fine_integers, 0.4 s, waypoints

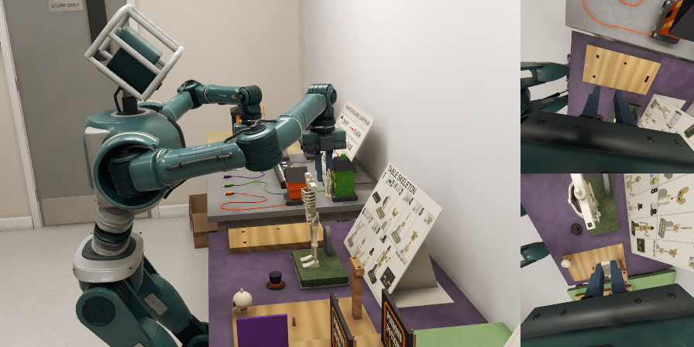R 518 -100 321, 1 -4 -100, 100 1 1, 13. L 360 279 272, 0 0 -100, 100 1 0, 25. Base. Camera 250 -1497 775, 7 95 -30, 99 -9 -5
51843,-10035,32084,21840,22046,-389,1286,35975,27865,27223,-22145,-22265,58,2516,0,0,0

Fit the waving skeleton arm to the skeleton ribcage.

50402,-3963,32058,21813,22034,-409,0,35994,27844,27203,-22046,-22356,91,2516,10,0,-1
